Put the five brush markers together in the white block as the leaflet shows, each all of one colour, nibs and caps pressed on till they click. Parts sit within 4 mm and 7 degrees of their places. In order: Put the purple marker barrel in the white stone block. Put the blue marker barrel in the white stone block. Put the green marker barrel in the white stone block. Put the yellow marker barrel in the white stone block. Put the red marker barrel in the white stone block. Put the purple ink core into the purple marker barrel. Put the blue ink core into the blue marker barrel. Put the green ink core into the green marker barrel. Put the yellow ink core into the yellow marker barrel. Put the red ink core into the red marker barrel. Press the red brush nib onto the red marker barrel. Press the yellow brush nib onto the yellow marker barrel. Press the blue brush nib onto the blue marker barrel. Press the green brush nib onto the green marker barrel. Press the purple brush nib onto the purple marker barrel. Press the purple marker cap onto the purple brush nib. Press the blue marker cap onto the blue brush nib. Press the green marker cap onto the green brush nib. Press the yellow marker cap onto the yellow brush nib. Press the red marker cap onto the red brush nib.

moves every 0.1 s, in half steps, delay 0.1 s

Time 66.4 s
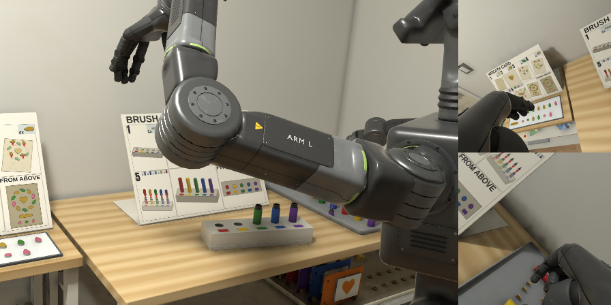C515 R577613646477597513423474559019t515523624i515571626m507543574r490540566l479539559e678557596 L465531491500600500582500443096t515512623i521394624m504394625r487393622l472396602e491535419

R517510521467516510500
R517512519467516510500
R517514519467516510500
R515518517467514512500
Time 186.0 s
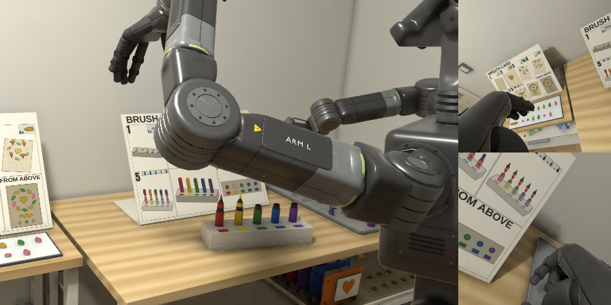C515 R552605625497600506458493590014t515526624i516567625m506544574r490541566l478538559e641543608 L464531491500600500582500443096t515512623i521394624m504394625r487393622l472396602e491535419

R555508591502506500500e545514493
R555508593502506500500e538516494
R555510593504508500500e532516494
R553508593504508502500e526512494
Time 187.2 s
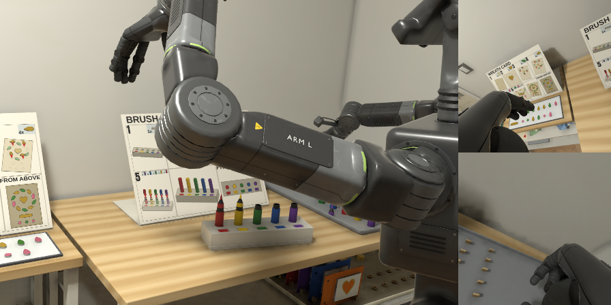C515 R586613685497599511471489595014t515526624i516567625m506544574r490541566l478538559e654551607 L465531491500600500582500443096t515512623i521394624m504394625r487393622l472396602e491534419

R551518587504506500500
R544522577504506502500
R529522552
R516518529502502500500
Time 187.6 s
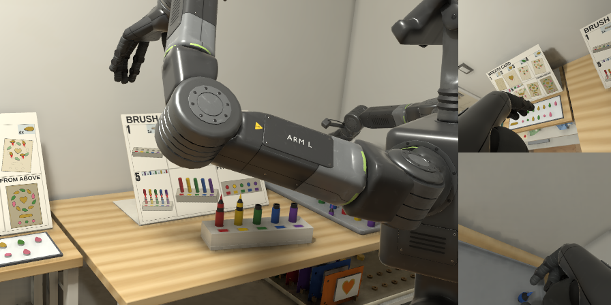C515 R596617704496599512475487596014t515526624i516567625m506544574r490541566l478538559e645555609 L465531491500600500582500443096t515512623i521394624m504394625r487393622l472396602e491534419

R505510510
hold
hold
hold
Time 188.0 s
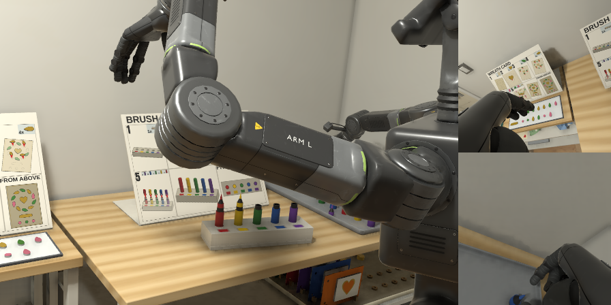C515 R598620708496599513476486596014t515526624i516567625m506544574r490541566l478538559e640558610 L465531491500600500582500443096t515512623i521394624m504394625r487393622l472396602e491535418

hold
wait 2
R498494494
R496494494
hold
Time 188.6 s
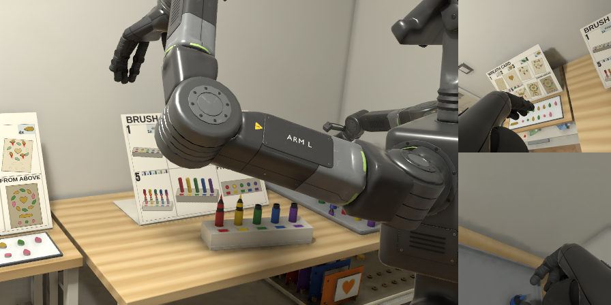C515 R598620707496599513476486596014t515526624i516567625m506544574r490541566l478538559e641558610 L465531491500600500582500443096t515512623i521394624m504394625r487393622l472396602e491534418

R500496496
hold
hold
R502506498
R502516498
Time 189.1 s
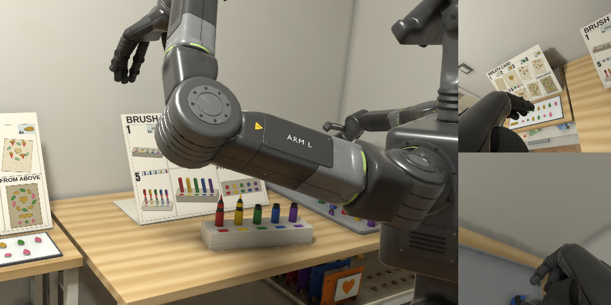C515 R598620707496599513476486596014t515526624i516567625m506544574r490541566l478538559e641558610 L465531491500600500582500443096t515512623i521394624m504394625r487393622l472396602e491534418

R502524498
R500526498
R500528496
R500524498t500502500i500497500
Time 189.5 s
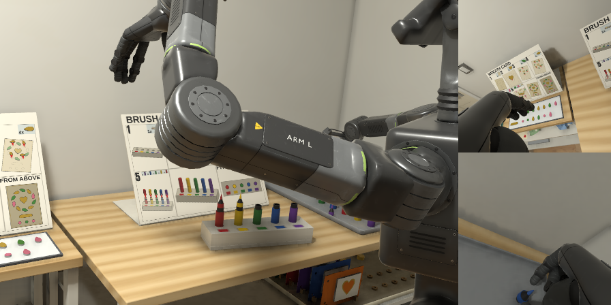C515 R598626707496599513476486596014t515526624i516567625m506544574r490541566l478538559e639560610 L465531491500600500582500443096t515512623i521394624m504394625r487393622l472396602e491534418

R502516498t500504500i500495500
R500508496t500504500i500495500
Rt500504500i500495500
R500498498t500504500i500495500
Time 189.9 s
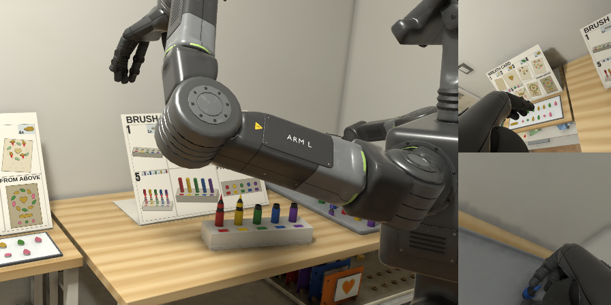C515 R598629707496599513476486596008t515530624i516562626m506544574r490541566l478538559e638562610 L465531491500600500582500443096t515512623i521394624m504394625r487393622l472396602e491534418

Ri501495500
Rt499500500i500498500
Rt500507498i501492497m500499499r500500499
Rt501514495i502486494m500500497r500500497l501501498
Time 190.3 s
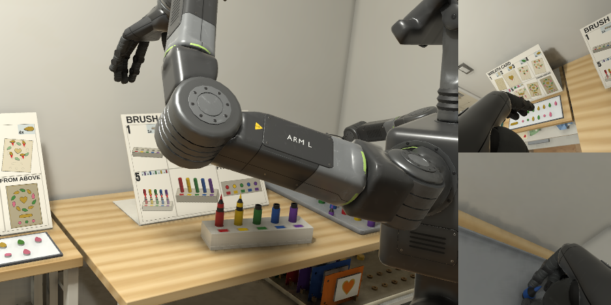C515 R598629707496599513476486596005t515531624i516559626m506544574r490541566l478538559e638563610 L465531491500600500582500443096t515512623i521394624m504394625r487393622l472396602e491534418

Rt502518494i503483493
R500492496i503485494m500500497r500500497l501501497
R500484496t503517494m500500497r500500497
R495470486m500500497l500500498e518474499
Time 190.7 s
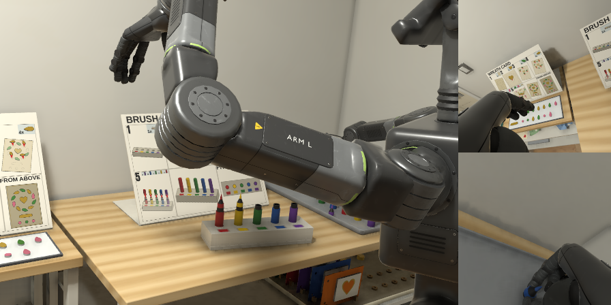C515 R598629707496599513476486596001t514534624i517556624m506544571r490541563l479540556e638563610 L465531491500600500582500443096t515512623i521394624m504394625r487393622l472396602e491534418

R486458465500498500500m500500497r500500497l500500498e538456496
R478456439498496500500e559458491
R469462416498494500500m500500497r500501497l500501498e567470488
R462470404498492500500e563482486
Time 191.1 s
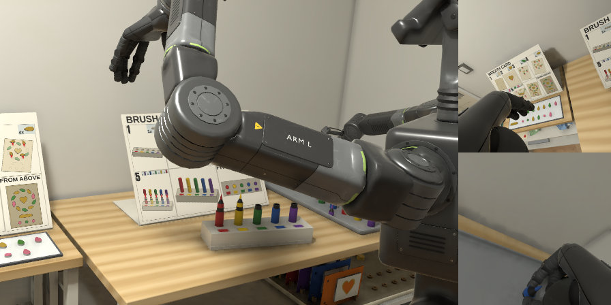C515 R594622699496599513474487596001t515534624i517557625m506544567r490541560l479540554e646556609 L465531491500600500582500443096t515512623i521394624m504394625r487393622l472396602e491534418

R458476397498492498500m500500497r500501497l500501498e553490485
R456478397498494498500
R456478399496494500500t504516494m500501498r500501498
R458480397496492500500m500501498l500501499
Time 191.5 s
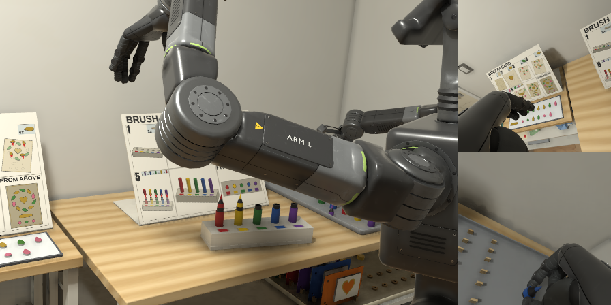C515 R585617678496599512469487594002t515534624i517558625m507544564r490542557l478541552e657553606 L465531491500600500582500443096t515512623i521394624m504394625r487393622l472396602e491534419

R458480397496492500500
R458480397496492498500
R456480397496492498500
R456482397496492498500e494488506
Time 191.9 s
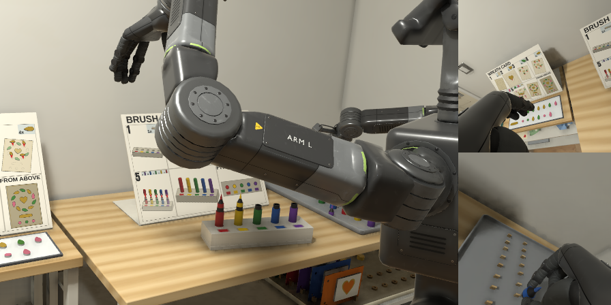C515 R576613657496599510464489593004t516533624i517558625m507545563r490542556l478542551e661553604 L465531491500600500582500443096t515512623i521394624m504394625r487393622l472396602e491535419

R456482397496492500500e484484505
R458480399498494500500
R460482399498494498500
R458482399496492498500
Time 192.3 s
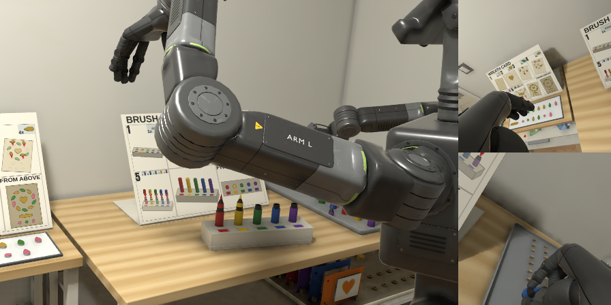C515 R567610636496600509460490591004t516533624i517558625m507545563r490542556l478542551e659551605 L465531491500600500582500443096t515512623i521394624m504394625r487393622l472396602e491534418

R458482399496492498500
R458482397496492500500e447474511 Le500502500
R458482399498492500500e437466508
R460480401498494498500
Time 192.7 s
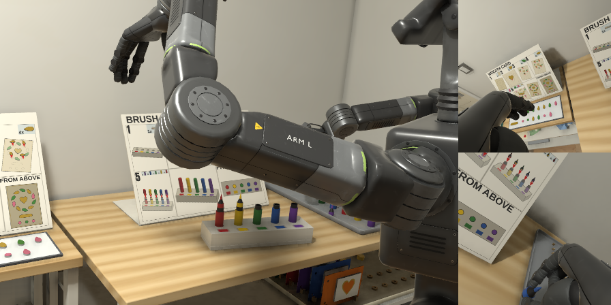C515 R558606615496600507455492589004t516533624i517558625m507545563r490542556l478542551e649547607 L464531491500600500582500443096t515512623i521394624m504394625r487393622l472396602e491534419

R460480399498494498500
R460482399496492500500
R458482401496492500500
R458482399498492498500e403468488
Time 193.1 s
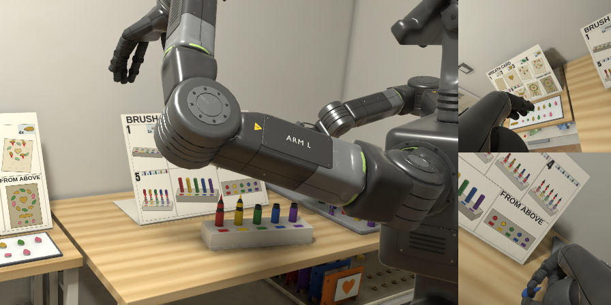C515 R549603594497600505450494587004t516533624i517558625m507545563r490542556l478542551e634541609 L464531491500600500582500443096t515512623i521394624m504394625r487393622l472396602e491535419

R460484399498494498500e401466482
R462488402498494500500t504518494r500501500e403474476
R463498406498494500500e403486472
R470506426498494500500e421494473
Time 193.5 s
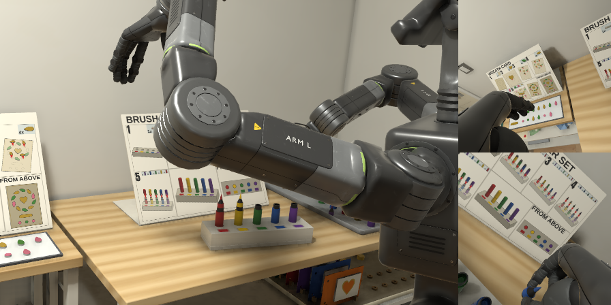C515 R540600573497600504446495584004t517533624i517558625m507545563r490543556l478542551e613535605 L464531491500600500582500443096t515512623i521394624m504394625r487393622l472396602e491534419

R481512453498496500500e447502481
R491510477e475500490
Re492500498
hold
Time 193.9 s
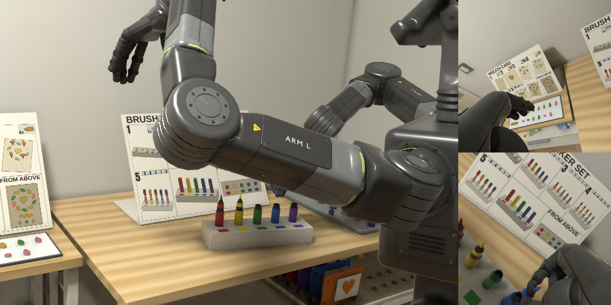C515 R537603564497600503444496583004t518533624i517558625m507545563r490543556l478542551e601535601 L464531491500600500582500443096t515512623i521394624m504394625r487393622l472396602e491535419

hold
hold
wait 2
R504498500
R504498502t501518494
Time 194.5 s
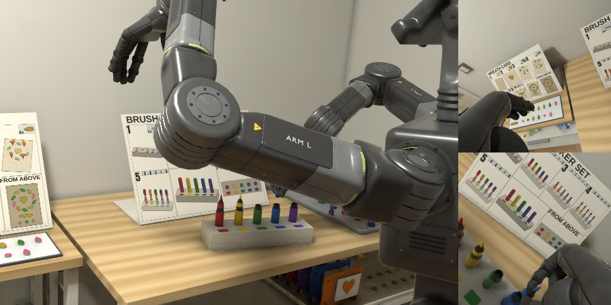C515 R537603565497600503444496583004t518533624i517558625m507545563r490543556l478542551e601535601 L464531491500600500582500443096t515512623i521394624m504394625r487393622l472396602e491534418

hold
hold
hold
R502500502
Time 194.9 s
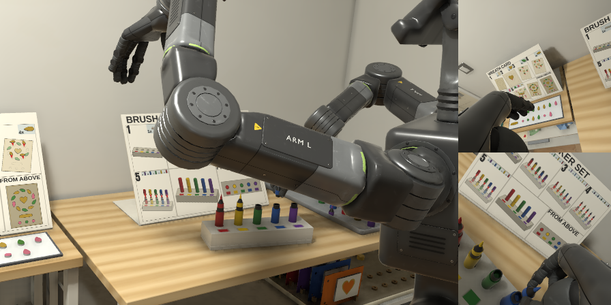C515 R537603565497600503444496583004t517533624i517558625m507545563r490543556l478542551e601535601 L464531491500600500582500443096t515512623i521394624m504394625r487393622l472396602e491534418

R502504504
R502508504
R502508502
R502508502
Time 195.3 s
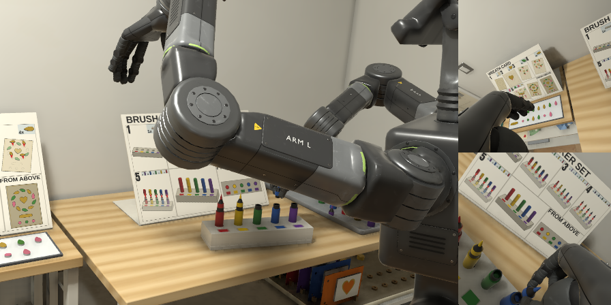C515 R537604565497600503444496583004t517533624i517558625m507545563r490543556l478542551e601535601 L464531491500600500582500443096t515512623i521394624m504394625r487393622l472396602e491534418

R502510500
R502510500
R502510500
R502510500
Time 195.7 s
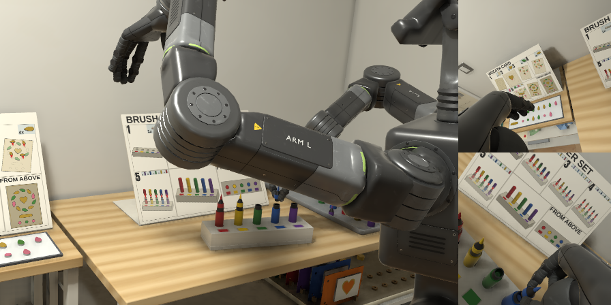C515 R537606566497600503444496583004t517533624i517558625m507545563r490543556l478542551e601537601 L464531491500600500582500443096t515512623i521394624m504394625r487393622l472396602e491534418

R502510500
R502508500
R502508498
R504508498
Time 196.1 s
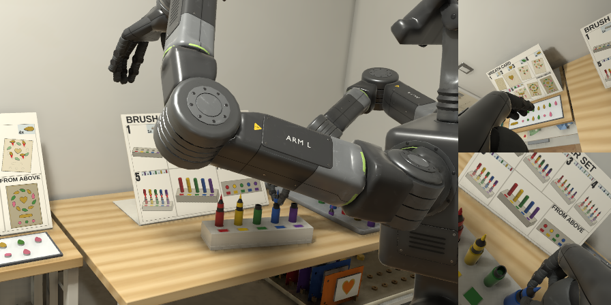C515 R536608566497600503444496583004t517533624i517558625m507545563r490543556l478542551e600538602 L464531491500600500582500443096t515512623i521394624m504394625r487393622l472396602e491534418

R504510500
R502508500
hold
hold
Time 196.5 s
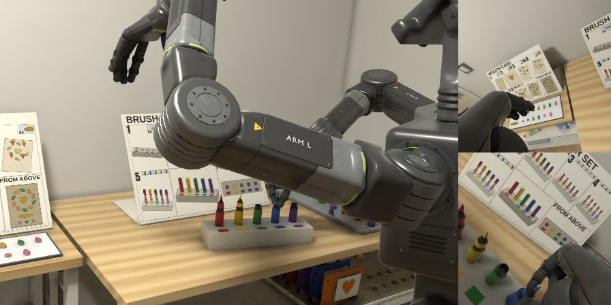C515 R537610566497600503444496583004t517533624i517558625m507545563r490543556l478542551e600539602 L464531491500600500582500443096t515512623i521394624m504394625r487393622l472396602e491534418

hold
R504500500t500509497i500492497
R504498500t501500500i500499500
R502496500t500499500i500501500
R502494500t501499500i501501500
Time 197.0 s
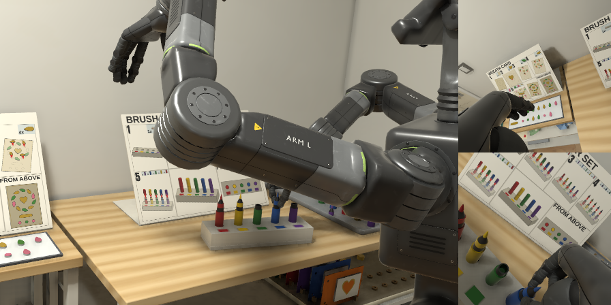C515 R537610565497600503444496583005t517532624i516558625m507545563r490543556l478542551e600539602 L464531491500600500582500443096t515512623i521394624m504394625r487393622l472396602e491534419

R504484500t500498500i500502500
R506472502t500498500i500502500
R512458509t499495500i499506500m500499504r500498503l500499503e526472504
R523452521t499497500i499506500r500497504
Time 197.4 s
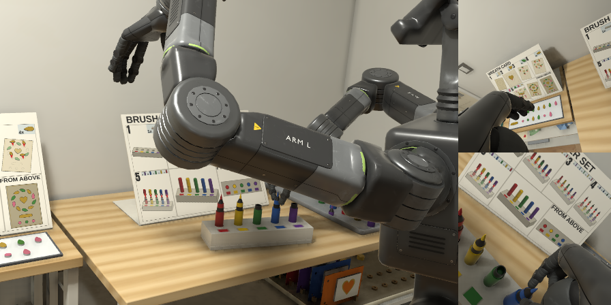C515 R537607566497600503444496583008t517530624i517561625m507545563r490543556l478542551e601538602 L464531491500600500582500443096t515512623i521394624m504394625r487393622l472396602e491534418

R548462543t498498500m500500506r500498506l501498506
R568482562498500498500i499502500m500500503l500499503
R582500571m500498505l500500503
R586510573m500498504r500500502l500500502e637530520
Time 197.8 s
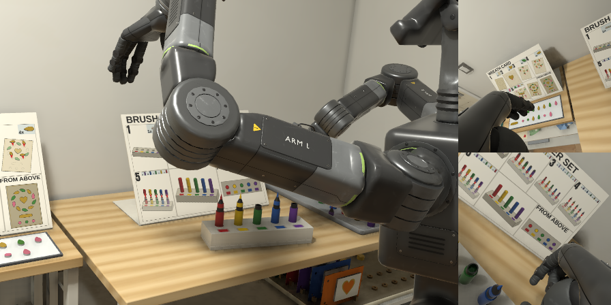C515 R545600574498600503444496583014t516526624i516567625m507544568r490540562l478540556e616536606 L464531490500600500582500443096t515512623i521394624m504394625r487393622l472396602e491535419

R588514573m500500505r500500502e646538509
R588514571m500500502r500500502e649546495
R588512569m500501502r500500502l501500501
R588512567500500498500
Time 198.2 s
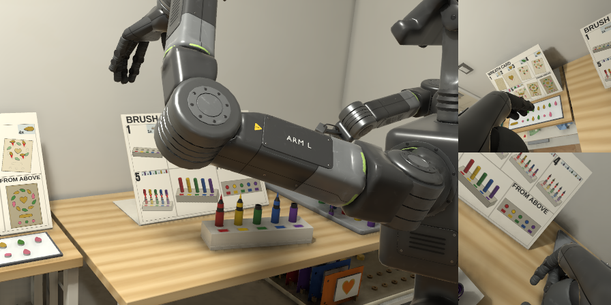C515 R563603589498600502444497583014t515526624i515567625m507543573r490540564l478540558e646544608 L464531491500600500582500443096t515512623i521394624m504394625r487393622l472396602e491535419

R588514567
R590514567l500499501
R590512567500500500500
R592512567e597562420
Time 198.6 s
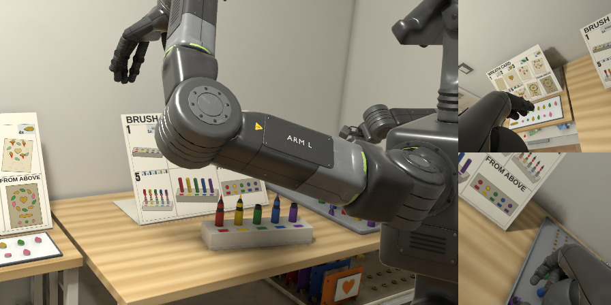C515 R582606604498600502444498583014t515526624i515567625m507543574r490540566l479539559e675557598 L465531491500600500582500443096t515512623i521394624m504394625r487393622l472396602e491535419

R590512565e579556420
R590512563500500498500e565552424
R592512564e550542429
R592514564e542532434
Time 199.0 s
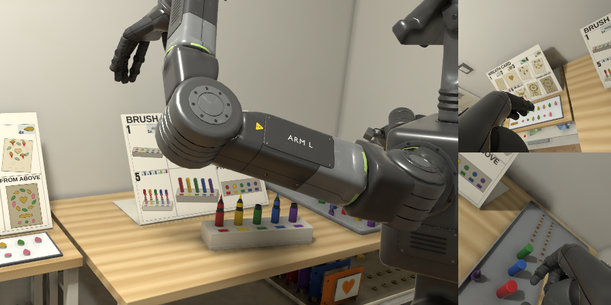C515 R601609618499600501444498583014t515526624i515567625m507543574r490540566l479539560e693569581 L465531491500600500582500443096t515512623i521394624m504394625r487393622l472396602e491534419

R591512561498500500500e533522444
R591512561e525516453
R593514562500500498500e518512463
R595516560e514512469
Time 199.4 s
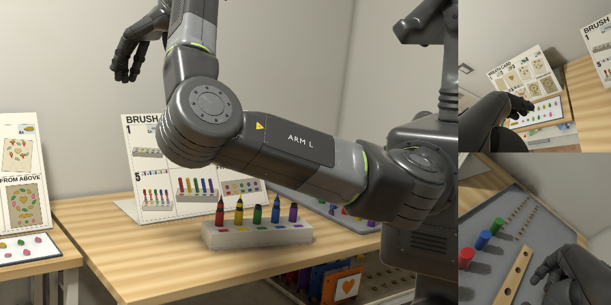C515 R621612631499600500444499583014t515526624i515567625m507543574r490540566l479539560e700575569 L465531491500600500582500443096t515512623i521394624m504394625r487393622l472396602e491534418

R587520555e509506479
R579524551e507508482
R556526535
R531522518
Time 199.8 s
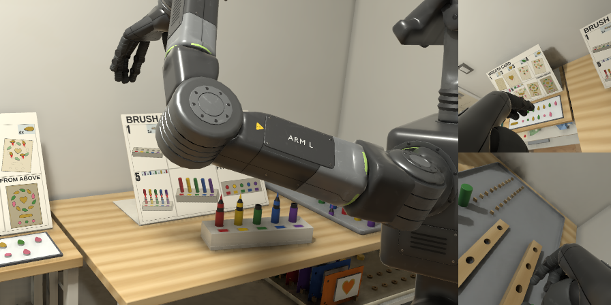C515 R640616643499600500444500583014t515526624i515567625m507543574r490540566l479539560e703577564 L465531491500600500582500443096t515512623i521394624m504394625r487393622l472396602e491535419

R512512507
hold
hold
hold
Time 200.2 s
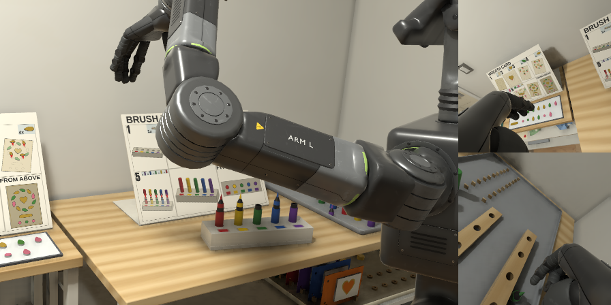C515 R644620646499600500444500583014t515526624i515567625m507543574r490540566l479539560e703577563 L465531491500600500582500443096t515512623i521394624m504394625r487393622l472396602e491535419

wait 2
R496498498
R494498498
hold
R498498498
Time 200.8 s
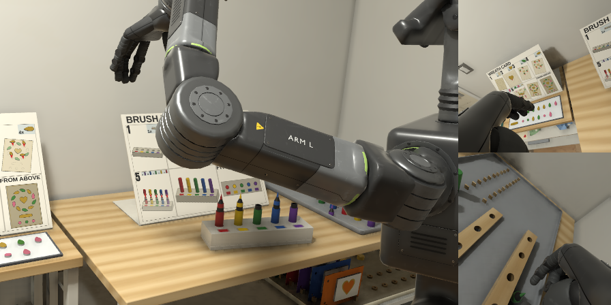C515 R643620645500600500444500583014t515526624i515567625m507543574r490540566l479539560e703577563 L465531491500600500582500443096t515512623i521394624m504394625r487393622l472396602e491535419

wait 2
R498506500
R496516500
R496526500
R498530498
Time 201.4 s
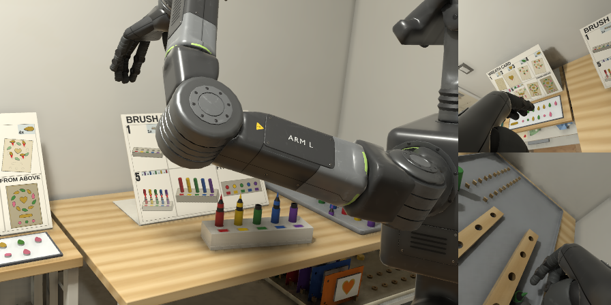C515 R643621645500600500444500583014t515526624i515567625m507543574r490540566l479539560e703577563 L465531491500600500582500443096t515512623i521394624m504394625r487393622l472396602e491535419

R498530498
R498526498t500502500i500497500e498510498
R498518500t500504500i500495500
R500510500t500504500i500495500
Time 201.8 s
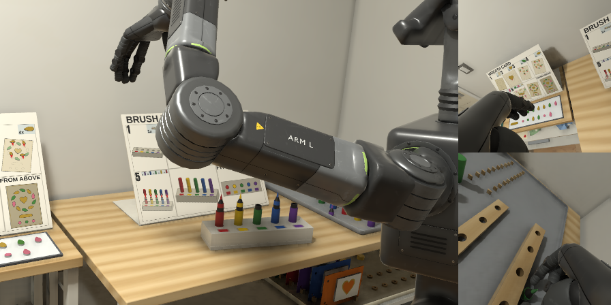C515 R643628645500600500444500583013t515527624i515567625m507543574r490540566l479539560e703578563 L465531491500600500582500443096t515512623i521394624m504394625r487393622l472396602e491535419

Rt500504500i500495500
Rt499503500i500495500
Rt500503500i501495500
Rt500499500i501497500
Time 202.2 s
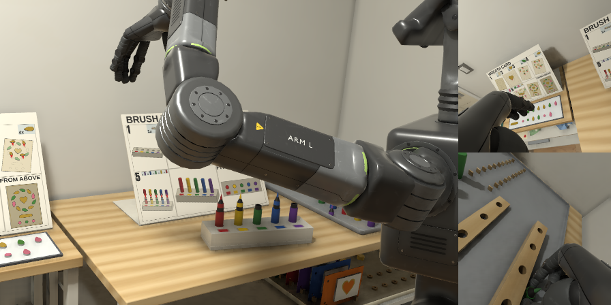C515 R643630645500600500444500583006t515531624i515561626m507543574r490540566l479539560e703579563 L465531491500600500582500443096t515512623i521394624m504394625r487393622l472396602e491535419

Rt501506498i501493497m500500499l500500499
Rt502514496i502487495m500500497r500500497l501500497
Rt502520494i503483493
R498494500i503484494m500500497r500500497l501501497
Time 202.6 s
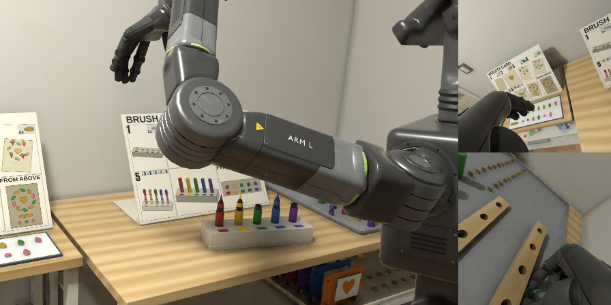C515 R643630645500600500444500583004t515531624i516558625m507544573r490540565l479539559e703579563 L465531491500600500582500443096t515512623i521394624m504394625r487393622l472396602e491535419

R496484498m500500497r500500497l501501497
R486470491i502483493m500500497
R467456480t502517494m500500497r500500497l500500498
R446450467e495492512
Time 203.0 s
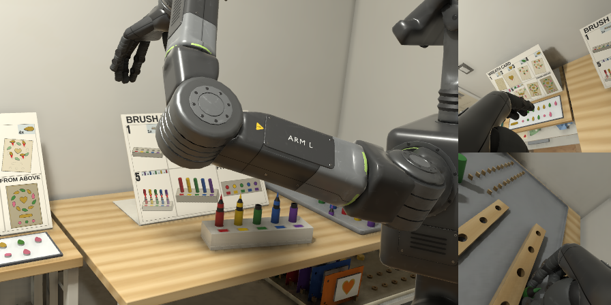C515 R642627645500600500444500583003t515533624i517558625m507544569r491540561l479540555e703578563 L465531491500600500582500443096t515512623i521394624m504394625r487393622l472396602e491535419

R423452453t504517494m500500497r499501497l500500498e493498516
R413460447e488492525
R407466442m500500497l500501498e484488535
R407470440e477486543
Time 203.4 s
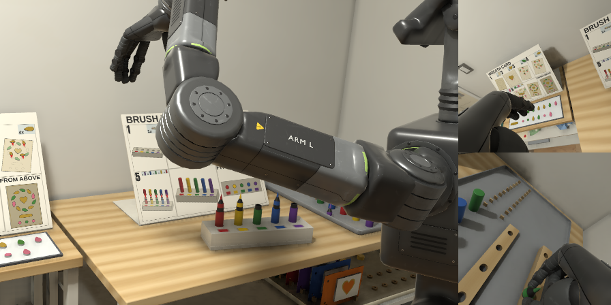C515 R628617636500600501444499583003t515533624i516558625m507544566r490541558l479540553e701577566 L465531491500600500582500443096t515512623i521394624m504394625r487393622l472396602e491535419

R407472440m500501498r500501499l500501499e473480551
R407472440e467472558
R409474441e460468564
R409474441m500500499r500501499l500501499e450464569
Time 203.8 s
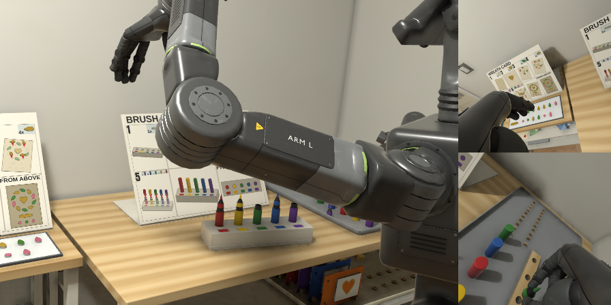C515 R609612624500600501444499583003t516533624i516558625m507545564r490542557l478541551e696572576 L465531491500600500582500443096t515512623i521394624m504394625r487393622l472396602e491535419

R407476438e433456576
R409476439
R410478437500500502500
R410478437
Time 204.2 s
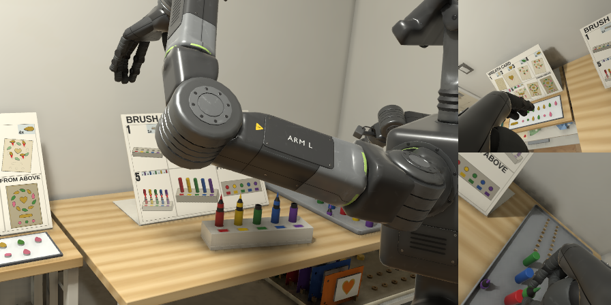C515 R589607611500600501444499583003t516533624i516558625m507545563r490543556l478542551e683563592 L465531491500600500582500443096t515512623i521394624m504394625r487393622l472396602e491535419

R410478435
R410478435e375426551
R412482433e368426536
R412482433
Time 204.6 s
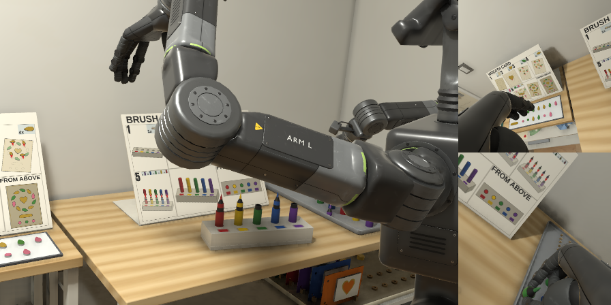C515 R570603598499600501444499583003t516533624i516558625m507545563r490543556l478542550e659549605 L465531491500600500582500443096t515512623i521394624m504394625r487393622l472396602e491534419

R412484431
R412484431
R414486431e367458484
R416488431e375462475
